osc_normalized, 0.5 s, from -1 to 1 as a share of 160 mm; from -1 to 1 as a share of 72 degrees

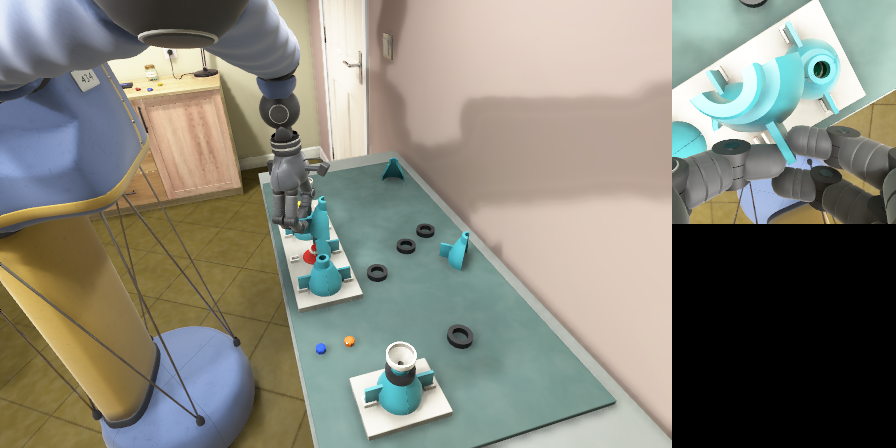R 552 -229 169, 3 -4 -100, -48 -88 2, 0, tips 0 -10 158, 15 11 161, -15 3 157. Base. Camera 551 -953 668, 9 81 -58, 99 -16 -6

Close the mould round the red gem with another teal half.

[-0.234, 0.232, -0.422, 0.000, -0.004, 0.013, 0.99, 0.000, 0.000, 0.000, 0.000, 0.000, 0.000, 0.000, 0.000, 0.000, 0.000, 0.000, -0.001]
